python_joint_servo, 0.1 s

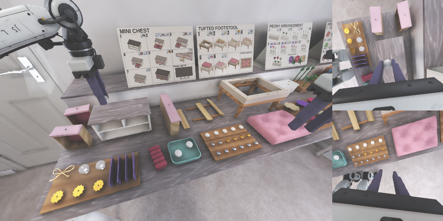R joints 117 79 -96 103 -81 108 -146, 386 -440 213, 1 0 -100, -15 -99 0, 38. L joints 108 41 -91 82 -78 103 145, 515 251 228, 0 0 -100, 97 24 0, 30. Torso joints 295. Base. Head 0 42. Camera 154 0 491, 74 0 -67, 0 -100 0
right.servo_j([2.043, 1.385, -1.680, 1.801, -1.406, 1.891, -2.555])
right.gripper.move(0.038)
left.servo_j([1.889, 0.719, -1.588, 1.427, -1.362, 1.794, 2.538])
left.gripper.move(0.030)
torso.move(0.295)
base.move(0.000, 0.000, 0.000)
head.move(0.002, 0.734)

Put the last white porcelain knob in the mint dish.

left.servo_j([1.877, 0.651, -1.563, 1.500, -1.343, 1.778, 2.525])
left.gripper.move(0.000)
